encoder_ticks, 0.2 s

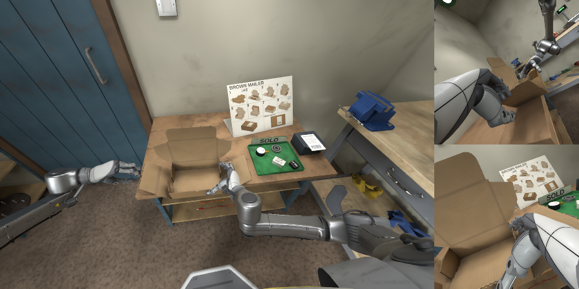R joints 17 40 -70 117 -35 -62 149, 519 -64 64, 47 67 -57, 83 -56 4, 104, tips 7 -24 126, 23 123 128, 6 126 127, -11 126 123. L joints 25 61 -54 77 -16 59 61, 560 272 87, 14 -65 -75, -15 73 -66, 33, tips 15 -26 134, 26 -76 135, 7 -75 135, -11 -43 71. Torso joints 672. Base. Head -9 46. Camera 133 -12 672, 69 -12 -72, -16 -99 0
2246,2505,1252,3381,1649,1343,3738,104,7,-24,126,23,123,128,6,126,127,-11,126,123,2337,2743,1431,2919,1869,2714,2740,33,15,-26,134,26,-76,135,7,-75,135,-11,-43,71,672,0,0,2048,1940,2569

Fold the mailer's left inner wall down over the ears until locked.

2247,2505,1252,3382,1659,1345,3739,103,8,-23,126,22,121,129,6,126,127,-11,127,123,2336,2735,1427,2910,1866,2713,2735,33,15,-26,135,26,-76,135,7,-76,135,-11,-44,71,672,0,0,2048,1940,2569
